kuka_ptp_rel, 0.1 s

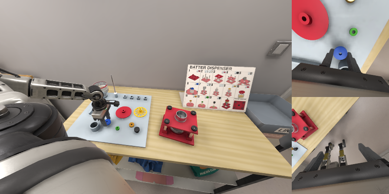R joints 117 48 -93 115 -66 98 -112, 365 -172 330, 0 0 -100, 0 -100 0, 110. L joints 78 104 -110 117 -103 60 -41, 241 465 45, 0 0 -100, -84 -55 0, 41. Torso joints 462. Base. Head 39 39. Camera 106 54 526, 61 49 -63, 63 -78 0

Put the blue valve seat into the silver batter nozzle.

R: PTP_REL {A1 0.03, A2 -0.02, A3 0.01, A4 0.04, A5 0.03, A6 0.00, A7 0.06}
L: PTP_REL {A1 0.67, A2 -1.94, A3 2.00, A4 1.80, A5 0.29, A6 2.80, A7 3.48}
L: GRIP(30.9)
